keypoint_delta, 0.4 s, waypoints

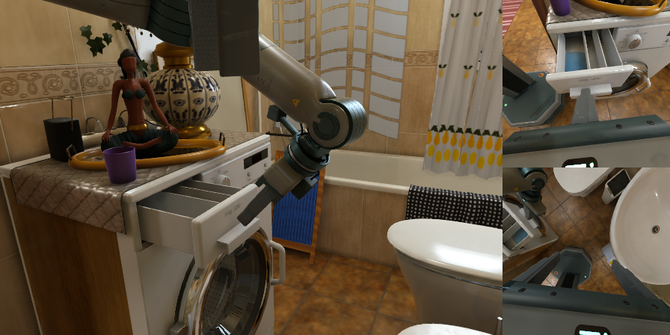R -25 -1 298, 0 100 0, 26 0 -97, 128. L -21 289 627, -56 74 37, 50 -6 86, 0. Camera 1100, -1 29 96, 100 4 0

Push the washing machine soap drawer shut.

R500500500500500501500500501 L486500509502500504497501496
